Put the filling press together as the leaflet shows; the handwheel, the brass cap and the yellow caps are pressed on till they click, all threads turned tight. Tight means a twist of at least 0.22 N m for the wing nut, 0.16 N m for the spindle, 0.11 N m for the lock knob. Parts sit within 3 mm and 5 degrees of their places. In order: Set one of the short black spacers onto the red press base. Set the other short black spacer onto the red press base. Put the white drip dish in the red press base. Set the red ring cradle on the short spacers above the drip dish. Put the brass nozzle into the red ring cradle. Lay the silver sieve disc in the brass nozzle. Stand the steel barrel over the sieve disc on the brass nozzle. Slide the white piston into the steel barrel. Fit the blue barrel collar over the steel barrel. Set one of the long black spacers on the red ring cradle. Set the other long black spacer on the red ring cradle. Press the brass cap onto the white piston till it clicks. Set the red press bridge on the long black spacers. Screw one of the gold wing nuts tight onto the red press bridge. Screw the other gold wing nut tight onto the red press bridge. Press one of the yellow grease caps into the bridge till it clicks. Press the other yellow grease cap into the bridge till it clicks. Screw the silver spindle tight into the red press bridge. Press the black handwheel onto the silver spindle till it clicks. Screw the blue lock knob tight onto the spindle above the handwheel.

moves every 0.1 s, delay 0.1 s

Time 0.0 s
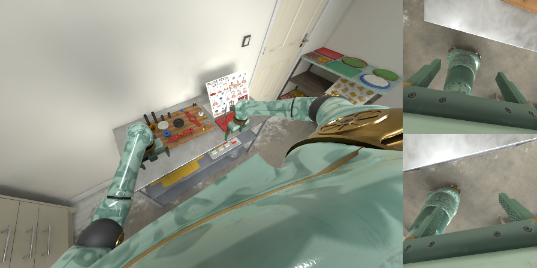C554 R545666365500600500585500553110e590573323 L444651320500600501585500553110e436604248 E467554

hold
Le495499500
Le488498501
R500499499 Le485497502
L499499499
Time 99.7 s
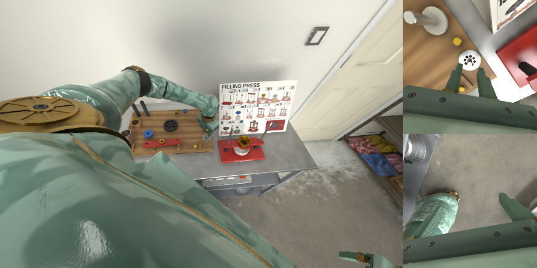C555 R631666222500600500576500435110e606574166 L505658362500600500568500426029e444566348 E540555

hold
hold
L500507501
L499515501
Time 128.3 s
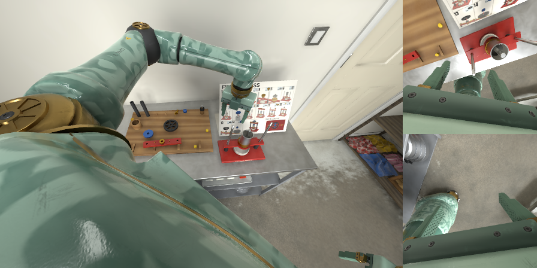C555 R631666222500600500576500435110e606574166 L523610349500600500587500451076e452541352 E540555

L444507510
L444507510
L444507510
L445507510
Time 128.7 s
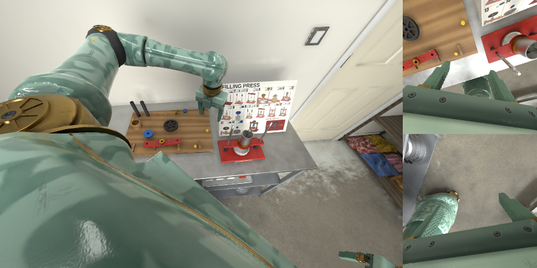C555 R631666222500600500576500435110e606574166 L500613353500600500587500451076e428543349 E540555

L445507509500499501500
L446507509
L445507510
L446506510
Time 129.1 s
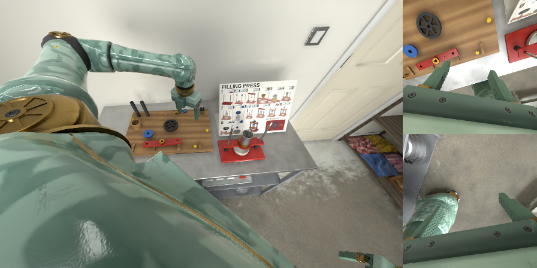C555 R631666222500600500576500435110e606574166 L473616359500600500588500452076e408543340 E540555

L446506509500499500500
L446506510
L447506510
L446506510
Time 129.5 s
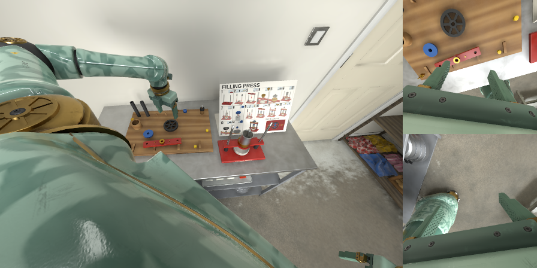C555 R632666222500600500576500435110e606574166 L452619363500600500588500452076e392541328 E540555

L446506510
L447506510e481498476
L449506509500499500500e484500478
L452505508e488499481
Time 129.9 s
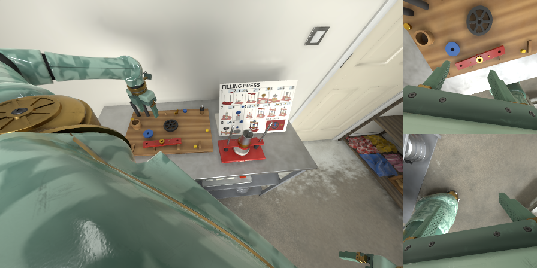C555 R631665222500600500576500435110e606573166 L429621367500600500588500453076e384539317 E540555

L462504507e492499487
L474503504
L487501502
hold
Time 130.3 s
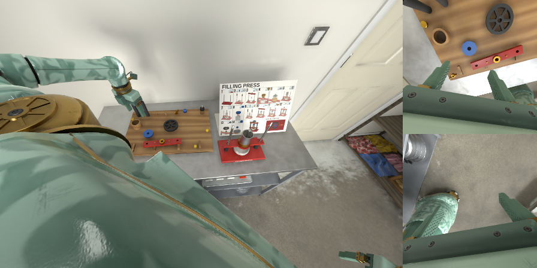C555 R631666222500600500576500435110e606573166 L417623369500600500588500453076e382539312 E540555

hold
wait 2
L500500500
R500504500e500505500 L500504501e502495504
R500512500e500512500 L500511501e505494507
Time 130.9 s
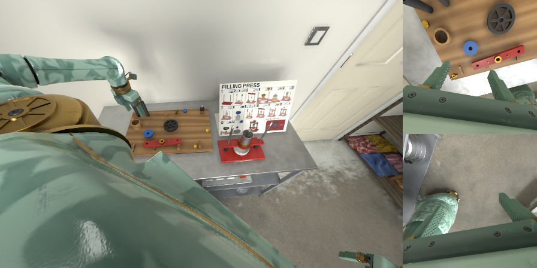C555 R632666222500600500576500435110e606574166 L417623370500600500588500453076e382538313 E540555

R499521499e500519501 L500519500500500501500e507499508
R500525499e500523502 L500524500e508503510
R500524500e500523502 L500524500e507506508
R500519500500500500500e502519501 L500519500e506508505
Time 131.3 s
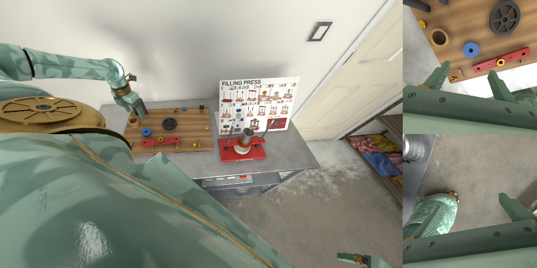C555 R630668220499600499576500435110e604575165 L415625368499600500588500453076e384531316 E540555

R500518500e502518500 L500518500e505509504
R500519500e502518500 L500518500e506508505
R500518500e502518500 L500518500e506507505
R500517500e502517499 L500517500e507506505
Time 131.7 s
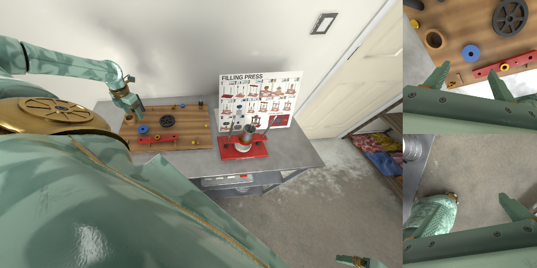C555 R628668218499600499576500435110e604574163 L414625366499600500588500453076e385526316 E540555

R500512500e504513497 L500512500e507502504
Re503507497 L499505500501500500500e506497504
Le503495501
hold
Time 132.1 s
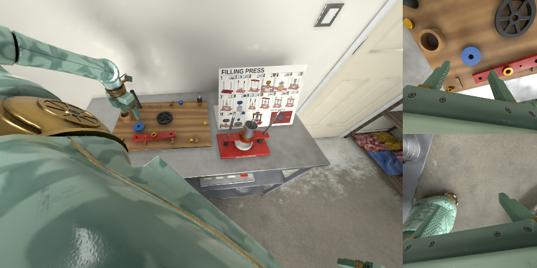C555 R627665217499600499576500435110e603572161 L412622365499600500589501454076e386520316 E540555

hold
R500501500
hold
L501502500
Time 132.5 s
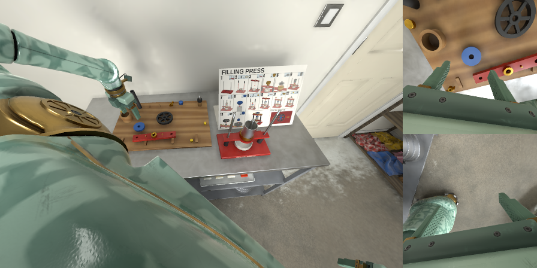C555 R628666217499600499576500435110e603573161 L413623365500600500589501454076e386520316 E540555

L501507500
L500520501
L500532501
L499531500499500500500
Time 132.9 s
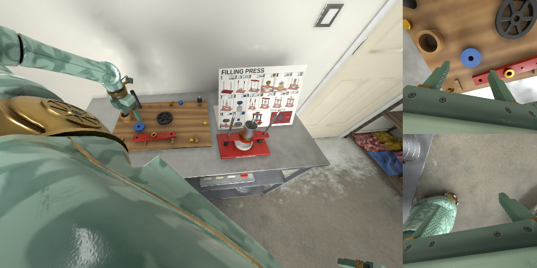C555 R628666217499600499576500435110e603573161 L413629365500600500589500453076e387526320 E540555

L499522499
L500510499
hold
hold
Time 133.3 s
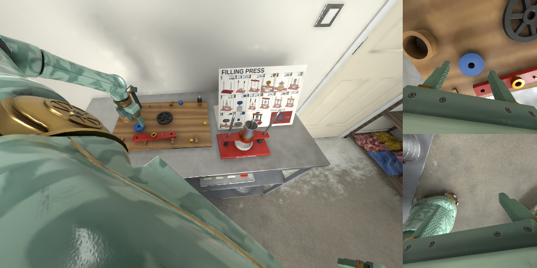C555 R628665217499600499576500435110e603573161 L413637365500600499589500454076e388529322 E540555

L501507499501500500500
L501515498
L501518498
L501516499
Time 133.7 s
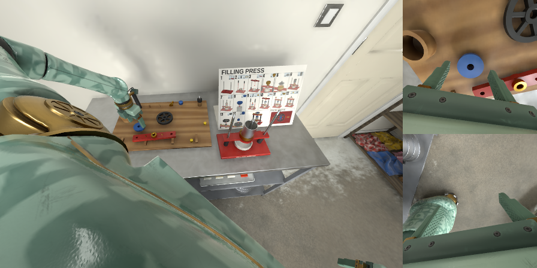C555 R628666217499600499576500435110e603573161 L413642365500600500589500454076e389533323 E540555

L500513499501499500500
L500510499
hold
L500501500
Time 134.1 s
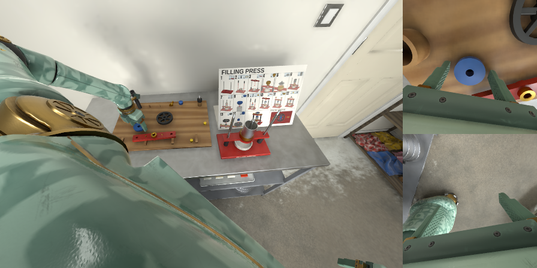C555 R628666217499600499576500435110e603573161 L413647364500600501589500454076e390536324 E540555

hold
L500500500500500500468
hold
hold
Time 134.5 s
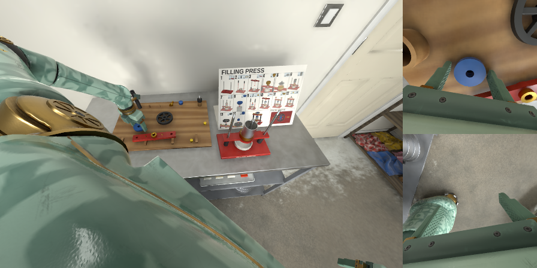C555 R628666217499600499576500435110e603573161 L413647364500600501589500454056e390536324 E540555

hold
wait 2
L502489500
L508479500
L523476502
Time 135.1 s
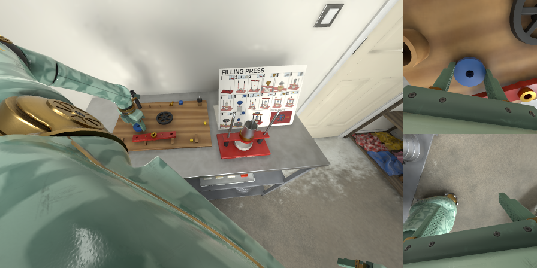C555 R628665217499600499576500435110e603573161 L415642364500600501589501454056e389533323 E540555

L539478504499501500500
L548481506
L552483506
L553483506
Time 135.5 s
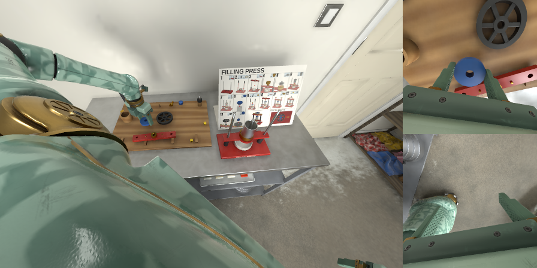C555 R628666217499600499576500435110e603573161 L435633367500600500589501454056e391537326 E540555

L552484506500501499500
L552484506
L552484505
L552484506
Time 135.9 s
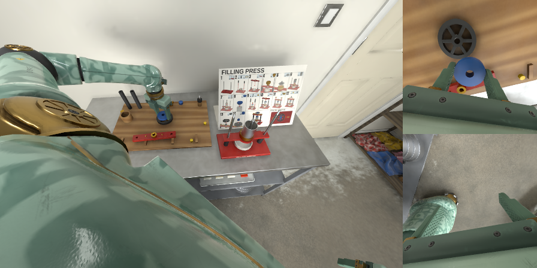C555 R628666217499600499576500435110e603573161 L458626369500600500588500453056e399550332 E540555

L552484506500501500500e534525520
L552484503
L553482500
L551483495
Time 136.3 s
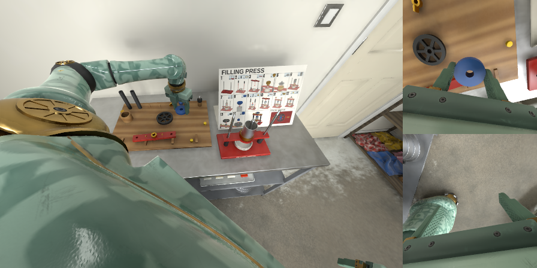C555 R628666217499600499576500435110e603573161 L481619371500600500588500452056e415560341 E540555

L550483490500501500500
L549482485
L548482480
L547482476500501499500
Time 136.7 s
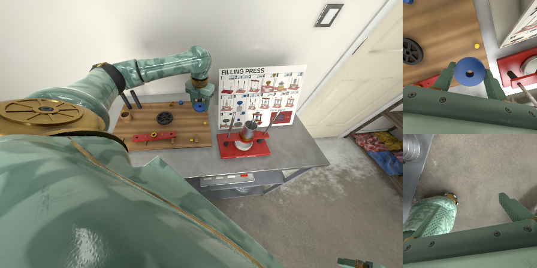C555 R628666217499600499576500435110e603573161 L503611364500600501587501452056e433562346 E540555

L546482475
L546481474
L546481474
L545482474500501500500
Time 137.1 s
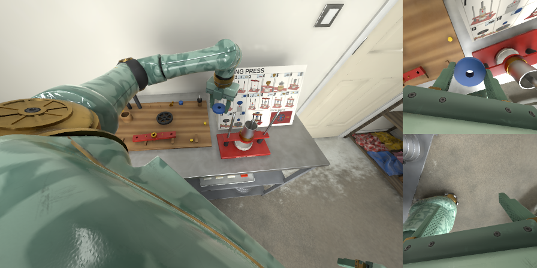C555 R628666217499600499576500435110e603573161 L521604354500600501587500451056e451559349 E540555

L545482474e546492498
L544484475
L541487476
L530495482
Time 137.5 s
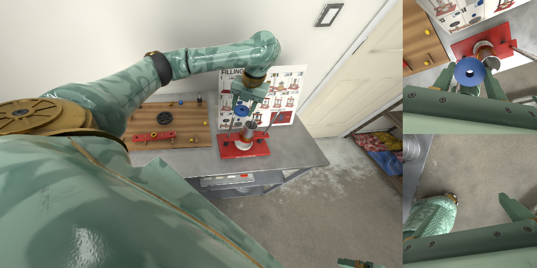C555 R627665217499600499576500435110e603573161 L540597343500600501587501450056e471554347 E540555

L519503489
L508504495499501499500
hold
hold
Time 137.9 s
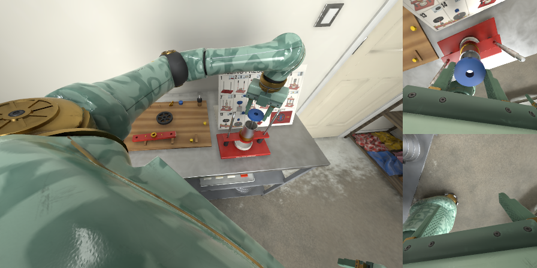C555 R627665217499600499576500435110e603573161 L547597339500600500586500449056e476554345 E540555

hold
hold
L500501500501500500500
L500503500
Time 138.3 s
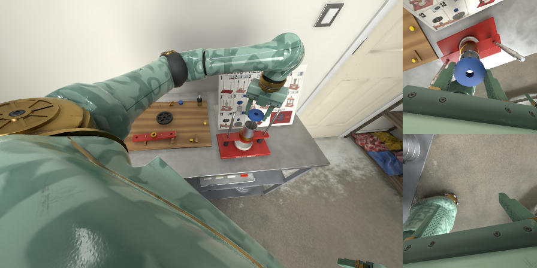C555 R628665217499600499576500435110e603573161 L547598339501600501586500449056e476554345 E540555

L500504500501500500500
L500505500
L500505500
L500505500
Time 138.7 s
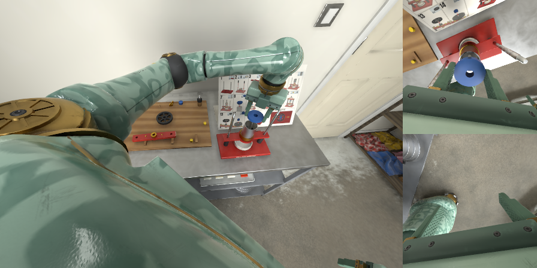C555 R627665217499600499576500435110e603573161 L548600339500600502586500449056e476556345 E540555

L500505500
L499505499
L499505499
L499505500
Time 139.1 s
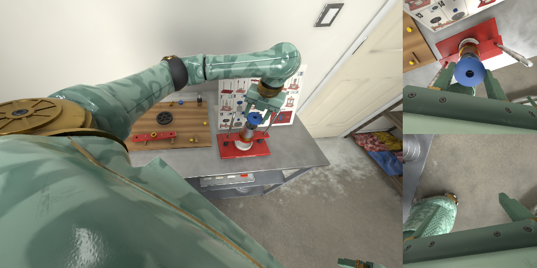C555 R628665217499600499576500435110e603573161 L547602339501600502586500449056e475557345 E540555

L500505500
L500505500e501506498
L500505500e501507498
L499505500
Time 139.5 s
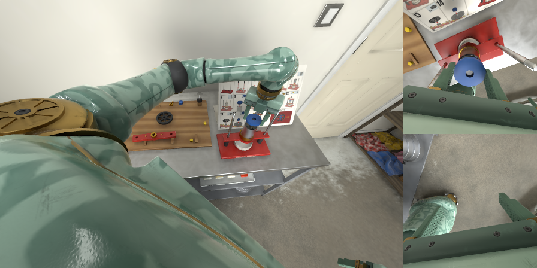C555 R627665217499600499576500435110e603573161 L548605339500600502586500449056e475560344 E540555

L499505499
L500505499
L500505500
L499504500
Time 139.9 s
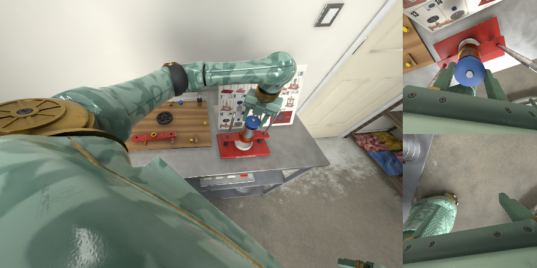C555 R627665217499600499576500435110e603573161 L547608339500600502586500449056e475561343 E540555

L499504500
L500505500
L500505500
L500505499
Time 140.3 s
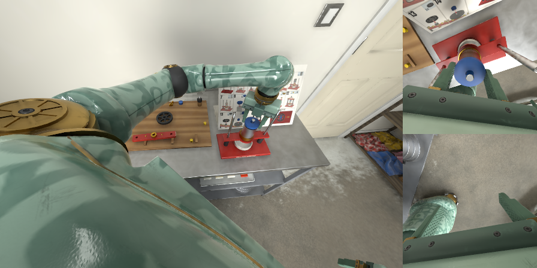C555 R627665217499600499576500435110e603573161 L547610339500600501586500449056e475563343 E540555

L499504499
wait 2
L500500500
hold
L500500500500500500515
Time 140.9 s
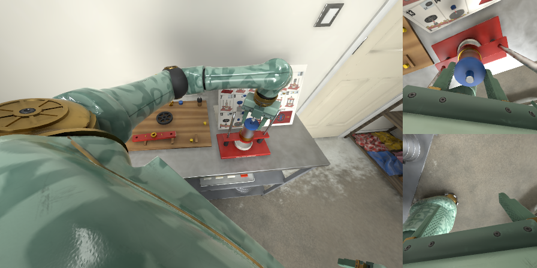C555 R628665217499600499576500435110e603573161 L547611339500600502586500449056e475563343 E540555

hold
hold
hold
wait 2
L499489500
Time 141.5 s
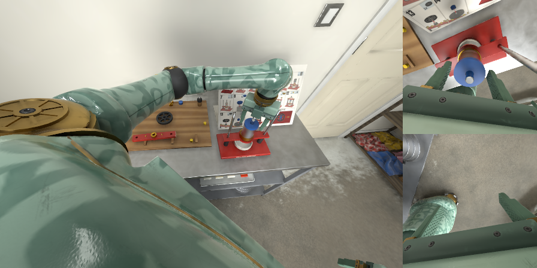C555 R627665217499600499576500435110e603573161 L547611339500600501586500449071e475563343 E540555

L497478500
L487471505499499501500
L475470511499499501473
L463479516e465489511
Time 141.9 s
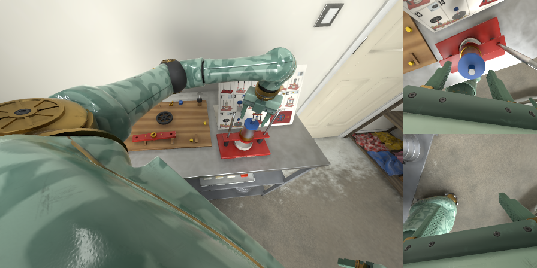C555 R627665217499600499576500435110e603573161 L544601341500600501587501450069e470556347 E540555

L454491519e456498509
L451499521
L451503521
L450504522500499500500
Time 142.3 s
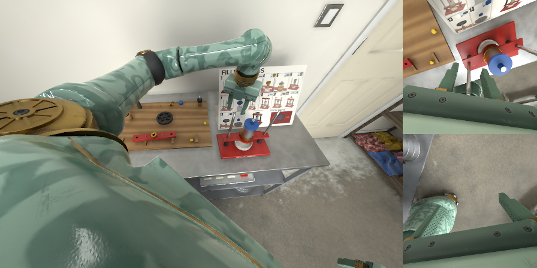C555 R628666217499600499576500435110e603573161 L525598349500600501587500450044e450555350 E540555

L451504521
L451503521
L451503520499499501500e457501491
L451504521
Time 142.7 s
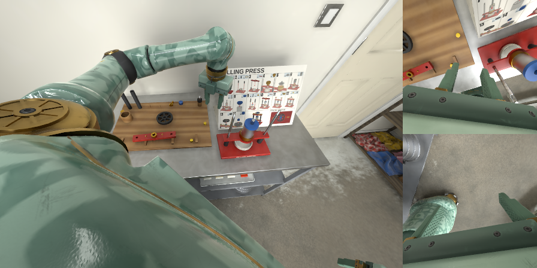C555 R628666217499600499576500435110e603573161 L503599359501600501587500451044e430555347 E540555

L452504521
L452503521
L451503521
L452503521501499500500
